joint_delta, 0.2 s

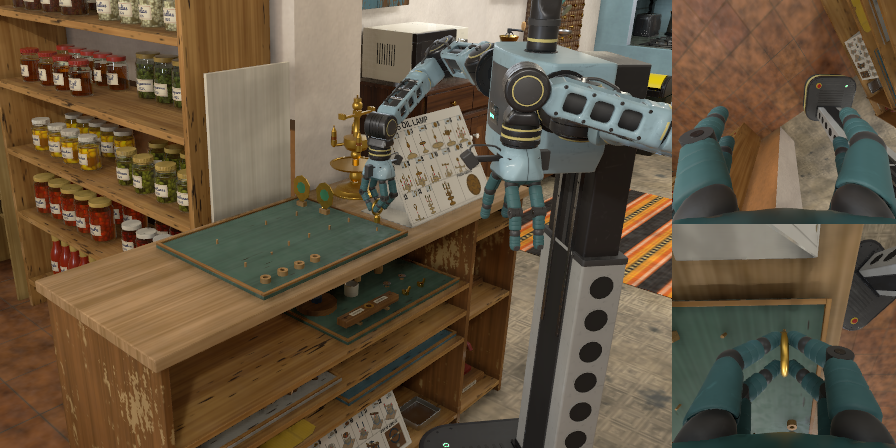R joints 57 90 -92 127 67 -63 -85, 308 -350 85, 0 0 -100, -62 79 0, 2, tips 18 -8 131, 19 10 131, -19 9 131, -19 -9 131. L joints 92 116 -74 133 -78 104 -72, 263 429 335, 0 0 -100, 0 -100 0, 112, tips 19 66 131, 19 -66 131, -19 -66 131, -19 66 131. Torso joints 784. Base. Camera 700 1420 751, -14 -92 -37, -99 15 1

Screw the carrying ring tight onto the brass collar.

R513518517520523476492498t500509496i500486493m500486493r500514493 B500500500
